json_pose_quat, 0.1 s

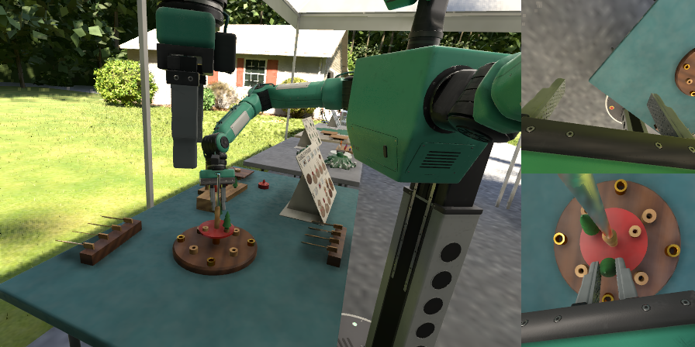R 541 -151 130, -7 41 -91, 99 14 -2, 20. L 589 370 450, 0 0 -100, 0 -100 0, 110. Base. Camera 564 685 515, -17 -94 -30, -98 15 8
{"right": {"position": [0.541, -0.151, 0.130], "rotation": [0.166, -0.641, -0.738, -0.134], "gripper": 0.020}, "left": {"position": [0.589, 0.370, 0.450], "rotation": [0.000, 1.000, 0.000, -0.001], "gripper": 0.110}, "base": [0.000, 0.000, 0.000]}

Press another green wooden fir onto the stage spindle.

{"right": {"position": [0.541, -0.150, 0.125], "rotation": [0.166, -0.640, -0.738, -0.135], "gripper": 0.000}, "left": {"position": [0.588, 0.369, 0.450]}}
